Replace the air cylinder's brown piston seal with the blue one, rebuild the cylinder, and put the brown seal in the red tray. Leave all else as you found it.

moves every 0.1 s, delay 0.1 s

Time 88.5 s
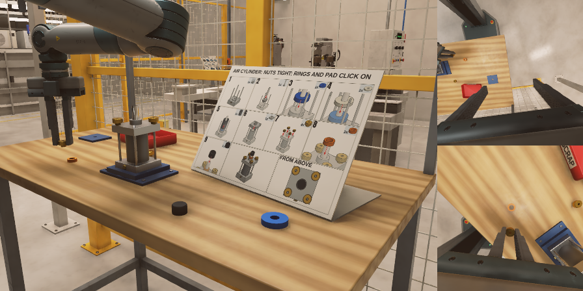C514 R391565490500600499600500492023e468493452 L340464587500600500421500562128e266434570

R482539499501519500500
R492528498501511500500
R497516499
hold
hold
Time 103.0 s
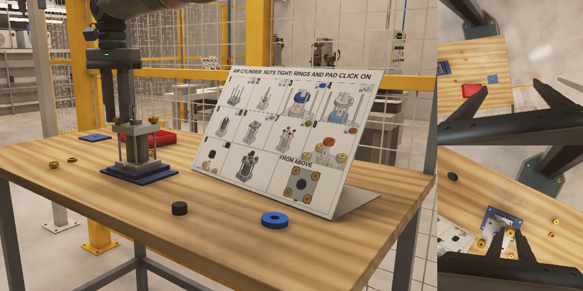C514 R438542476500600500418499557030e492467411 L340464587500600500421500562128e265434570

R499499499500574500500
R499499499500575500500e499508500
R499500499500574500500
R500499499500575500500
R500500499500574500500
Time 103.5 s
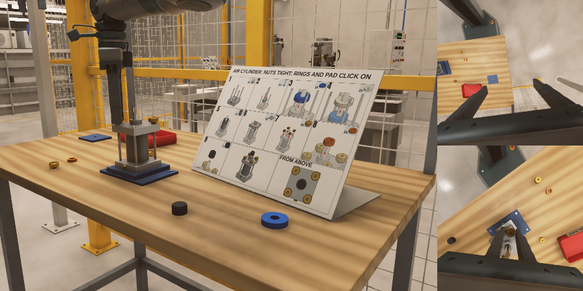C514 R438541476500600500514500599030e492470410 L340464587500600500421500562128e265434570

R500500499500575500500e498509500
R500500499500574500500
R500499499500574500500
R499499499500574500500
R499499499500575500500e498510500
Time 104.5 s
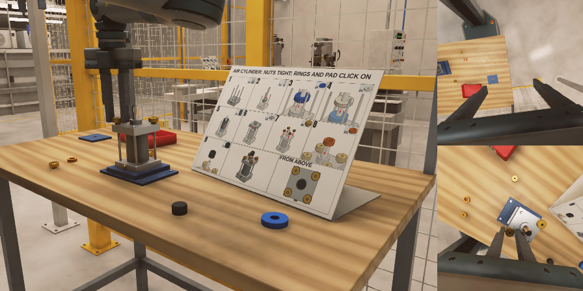C514 R438542476500600500589500454030e490478409 L340464587500600500421500562128e265434570

R500500499500574500500
R499500499500575500500
R499499499500575499500
R500499499500575499500e497511501
R500499499500571500500
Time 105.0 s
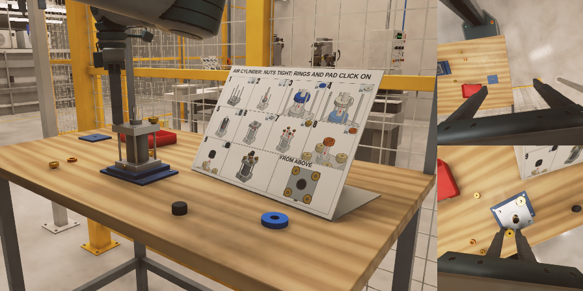C514 R437542476500600500499500400030e489482409 L340464587500600500421500562128e265434570

R500499499500552500500
R500500498500530500500
hold
hold
R500499499500501500500
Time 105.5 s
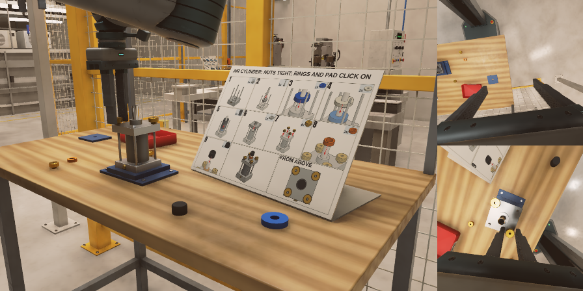C514 R438542476500600500455500411030e489484409 L340464587500600500421500562128e266434570

hold
R499499499500497500470
R499499499500478500500
R499499499500456500500
R499499499500438500500e503489502
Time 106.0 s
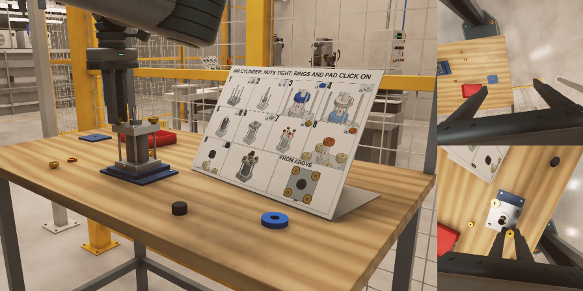C514 R438542476500600500471500404024e489484409 L340464587500600500421500562128e266434570

R499499499500429500500
R499499498500427500500
R499499498500426500500
R499499498500426500500
R499499498500425500500e503488502
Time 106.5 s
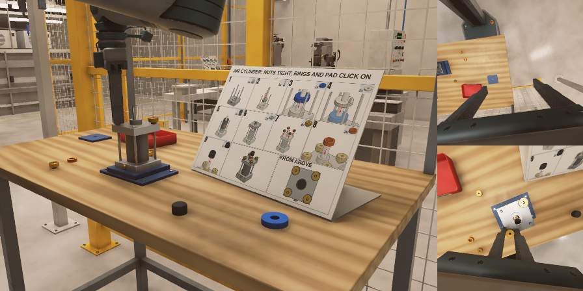C514 R438542476500600500554500416024e490479409 L340464587500600500421500562128e265434570

R499499497500425500500
R500499497500425500500
R500499497500426500500
R500499497500426500500e502489501
R500499497500426500500
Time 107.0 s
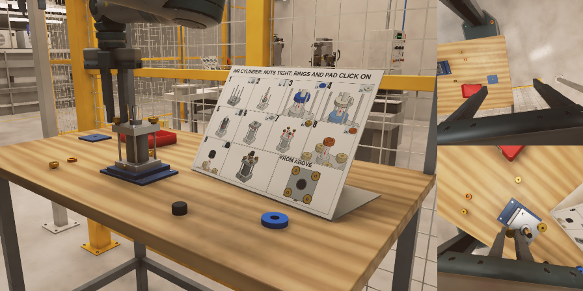C514 R437542477500600500600500500024e491475410 L340464587500600500421500561128e265434570

R501499497500425500500
R501499497500425500500
R501499497499425500500
R501499497499426500500e502488503
R501499498499426499500
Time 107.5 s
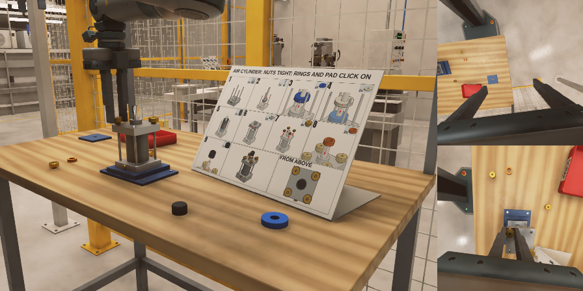C514 R437541476500600501554500584024e491472410 L340464587500600500421500562128e265434570

R502499498500426500500
R502499498500426500500
R502499498500426500500
R502499498500425499500e501490503
R502499499500425499500
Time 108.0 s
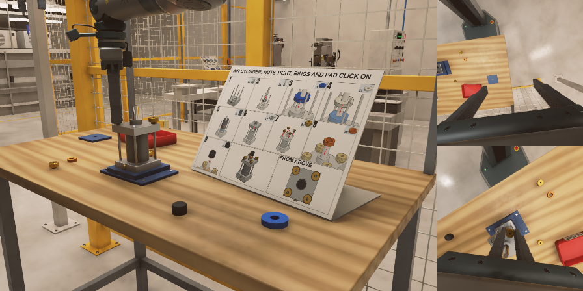C514 R437541476499600500458499591024e492468410 L340464587500600500421500562128e266434570

R502499499500425499500
R502499499500426499500
R502499499500426500500e501489503
R501499500500426500500
R501499500500433500514
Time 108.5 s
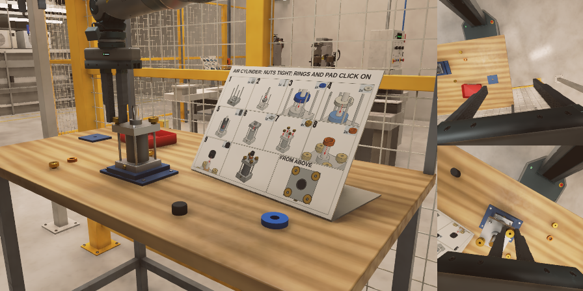C514 R437541476500600500400500504024e492464412 L340464587500600500421500562128e266434570

R501499500500469500506
R500499499501512500500
R500499499501548500500e499505499
R499499498500565499500
R500499498500571500500
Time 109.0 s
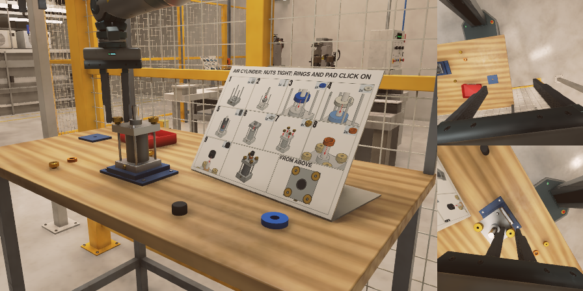C514 R438541476500600500400500502030e492464411 L340464587500600500421500562128e266434570

R499499499500573500500
R500500499500573500500e499508499
R500500499500573500500
R500500499500573500500
R500499499500573500500
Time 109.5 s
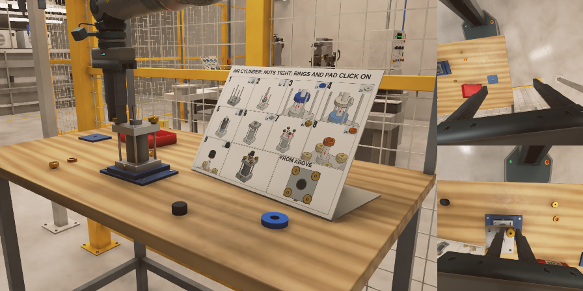C514 R438541476500600500445500584030e492468411 L340464587500600500421500562128e265434570

R499499499500574500500
R500499499500574500500e499508499
R500499499500573500500
R499500499500573500500
R499500499500573500500
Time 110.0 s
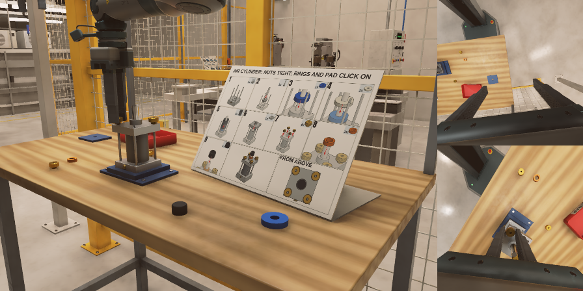C514 R438541476500600500539500592030e491471410 L340464587500600500421500562128e265434570

R499500499500573499500e499509500
R500499499500573499500
R500499499500573499500
R500499499500573500500
R500499499500573500500e499509498
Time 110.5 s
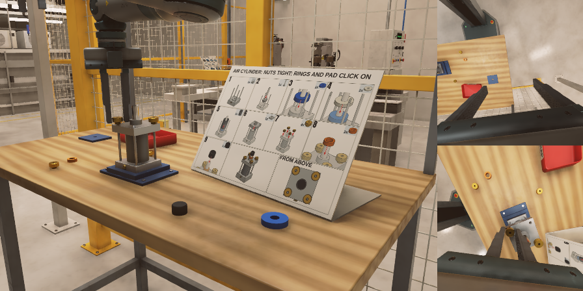C514 R438541476500600500598500518030e491475410 L340464587500600500421500562128e265434570

R499500499500574500500
R500499499500574499500
R499500498500574499500
R500499499500573499500e498509500
R500500499500573500500
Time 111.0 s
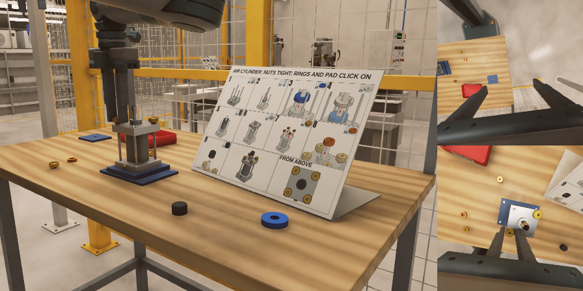C514 R438541476500600500569500428030e490479409 L340464587500600500421500562128e265434570

R500499499500573500500
R500499499500573500500
R499499499500570500500e497510501
R500500498500551500500
R500500499500530500500
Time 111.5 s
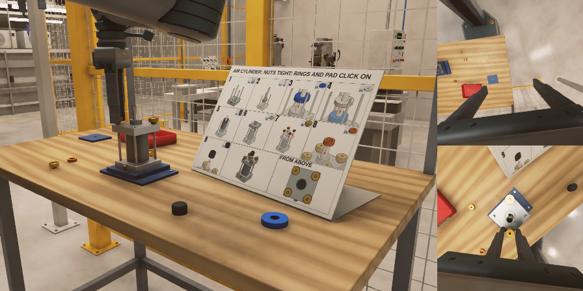C514 R438541476500600500480500402030e489483409 L340464587500600500421500562128e265434570

hold
hold
R499499499
hold
hold
hold
